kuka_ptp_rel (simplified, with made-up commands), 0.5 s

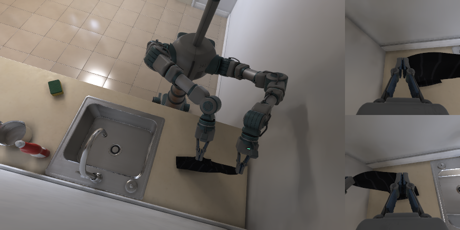R joints 136 -1 -113 58 -81 64 -108, 665 58 374, 75 7 -66, -10 -97 -21, 2. L joints 138 31 -117 75 92 -63 30, 689 235 372, 75 6 -66, -12 -97 -22, 1. Torso joints 331. Base. Camera 841 -153 1076, -43 10 -90, -14 98 17

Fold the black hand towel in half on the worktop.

R: PTP_REL {A1 3.68, A2 -7.33, A3 -2.45, A4 -14.24, A5 -6.45, A6 -1.94, A7 -2.32}
R: GRIP(0.0)
L: PTP_REL {A1 2.74, A2 -0.44, A3 2.63, A4 -6.97, A5 -2.88, A6 10.45, A7 -3.90}
L: GRIP(0.0)
